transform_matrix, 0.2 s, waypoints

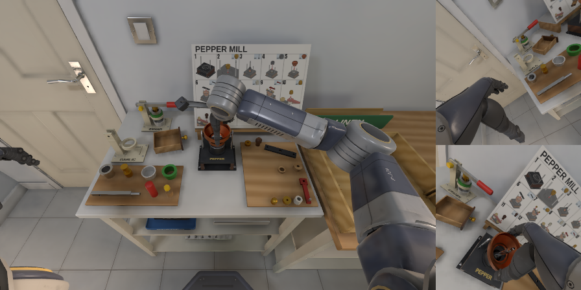R 549 5 149, -1 1 -100, 100 2 -1, 86, tips 15 -2 125, 23 100 126, 6 98 125, -10 43 56, -22 41 51. L 328 479 197, 0 0 -100, -100 0 0, 96, tips 15 12 123, 21 -106 124, 4 -106 125, -13 -107 122, -28 -104 102. Base. Head 0 49. Camera 111 2 579, 66 0 -75, 0 -100 0
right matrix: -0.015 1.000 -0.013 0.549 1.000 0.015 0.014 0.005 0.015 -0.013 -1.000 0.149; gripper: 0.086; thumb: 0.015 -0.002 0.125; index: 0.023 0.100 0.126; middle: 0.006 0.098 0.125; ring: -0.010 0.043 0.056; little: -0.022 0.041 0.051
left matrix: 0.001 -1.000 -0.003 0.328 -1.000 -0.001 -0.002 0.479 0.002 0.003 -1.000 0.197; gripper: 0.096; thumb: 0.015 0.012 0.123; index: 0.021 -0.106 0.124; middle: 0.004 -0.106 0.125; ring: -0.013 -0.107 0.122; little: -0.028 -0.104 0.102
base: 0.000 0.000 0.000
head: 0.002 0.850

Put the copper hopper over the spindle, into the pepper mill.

right matrix: -0.015 1.000 -0.013 0.546 1.000 0.015 0.014 0.005 0.014 -0.013 -1.000 0.139; gripper: 0.072; thumb: 0.015 0.012 0.126; index: 0.023 0.094 0.128; middle: 0.006 0.089 0.125; little: -0.021 0.041 0.052
left matrix: 0.001 -1.000 -0.002 0.328 -1.000 -0.001 -0.002 0.479 0.002 0.002 -1.000 0.196
base: 0.000 0.001 0.000
head: 0.005 0.849
